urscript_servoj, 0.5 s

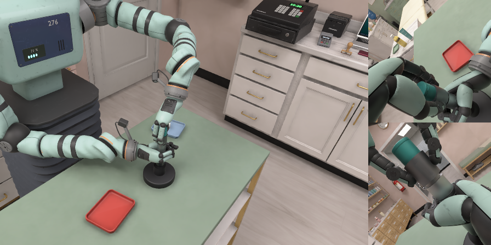R joints 21 -6 -22 82 -163 12 -111, 547 87 103, 34 94 0, 94 -34 0, 0, tips 19 52 93, 17 35 59, 4 33 58. L joints 77 42 -63 84 111 -69 2, 533 36 163, 0 1 -100, -34 94 1, 21, tips 12 -21 104, 21 -54 105, 6 -54 105. Torso joints 311. Base. Camera 887 -428 664, -42 68 -61, 80 59 10
servoj([0.3749, -0.1101, -0.3900, 1.4320, -2.8410, 0.2076, -1.9401]) # right
rq_move(255) # right
set_thumb([0.019, 0.052, 0.093]) # right
set_index([0.017, 0.035, 0.059]) # right
set_middle([0.004, 0.033, 0.058]) # right
servoj([1.3481, 0.7328, -1.1022, 1.4674, 1.9438, -1.1969, 0.0323]) # left
rq_move(190) # left
set_thumb([0.012, -0.021, 0.104]) # left
set_index([0.021, -0.054, 0.105]) # left
set_middle([0.006, -0.054, 0.105]) # left
set_torso([0.311])
set_base([0.000, 0.000, 0.0000])

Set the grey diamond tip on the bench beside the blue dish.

servoj([0.3784, -0.1057, -0.3916, 1.4312, -2.8393, 0.2096, -1.9401]) # right
set_thumb([0.020, 0.061, 0.086]) # right
set_index([0.017, 0.035, 0.050]) # right
set_middle([0.004, 0.037, 0.054]) # right
servoj([1.5364, 0.7245, -1.3650, 1.7250, 1.3936, -1.4527, 1.6940]) # left
rq_move(238) # left
set_thumb([0.015, -0.040, 0.098]) # left
set_index([0.019, -0.046, 0.103]) # left
set_middle([0.005, -0.046, 0.102]) # left
set_base([0.000, 0.000, -0.0001])
